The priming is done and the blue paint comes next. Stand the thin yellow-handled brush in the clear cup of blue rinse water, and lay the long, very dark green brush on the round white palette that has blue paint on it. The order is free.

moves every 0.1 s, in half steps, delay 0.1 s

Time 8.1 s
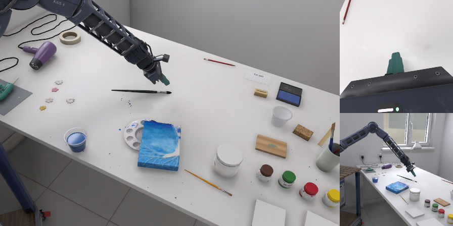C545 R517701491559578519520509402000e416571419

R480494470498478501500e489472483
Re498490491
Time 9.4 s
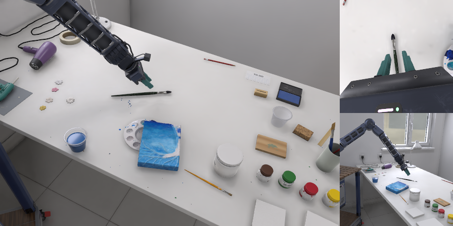C545 R497701489559579517524503403040e399563424

R458526506494510499500e475514520
Re488508510
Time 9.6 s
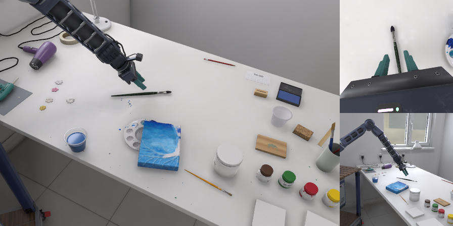C545 R490705490560579513520501402040e393564427

hold
hold
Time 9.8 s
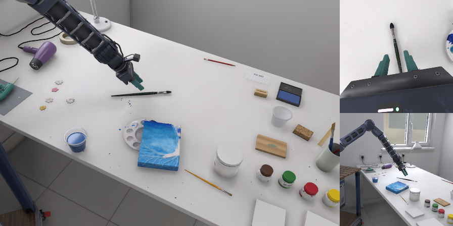C545 R489705490560579512519500402040e392565428

R507520502
R517540504
R522554505
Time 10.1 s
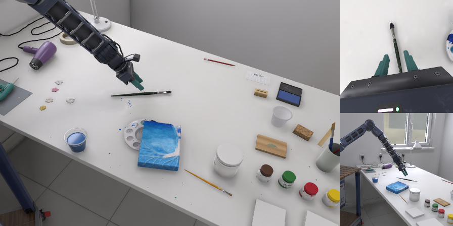C545 R489706490560579512519500402040e392566429

R522548505
R515540503
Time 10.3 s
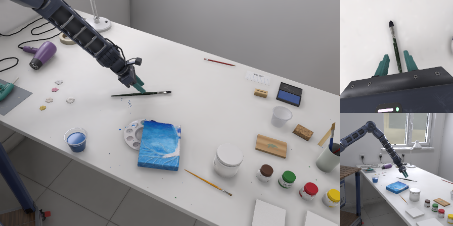C545 R492711491560579511519500402040e393570432

R510530502500498500500
R504516502
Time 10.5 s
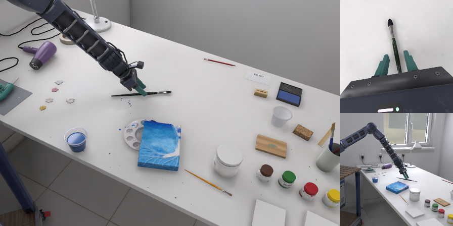C545 R493716491560579511519500402040e394574434

hold
R500502500
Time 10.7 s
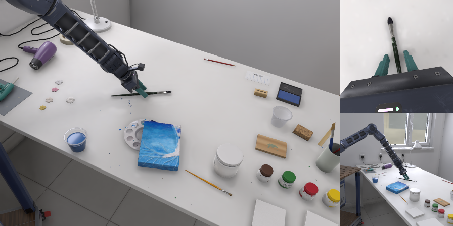C545 R494717492560579512520500402040e394576435

hold
hold
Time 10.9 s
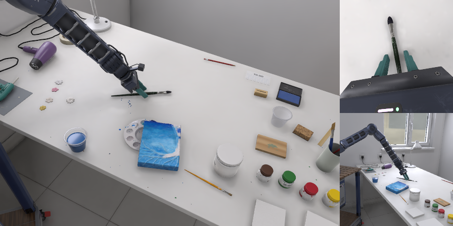C545 R494718492560579512520500402040e394576435

R500498500500500500460
hold
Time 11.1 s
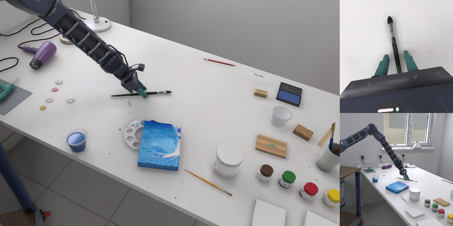C545 R494718492560579512520500402040e394576435

hold
hold
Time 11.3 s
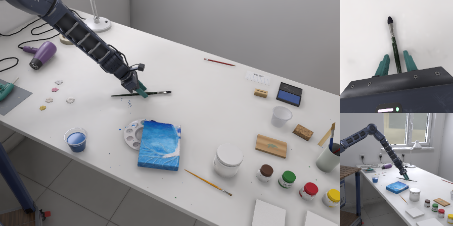C545 R494718492560579512520500402028e394576435

hold
hold
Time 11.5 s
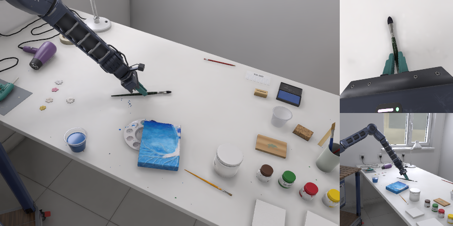C545 R494718492560579512520500402012e394576435

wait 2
R500476490500492500500
R498452478500482500500
R496444457500472500500
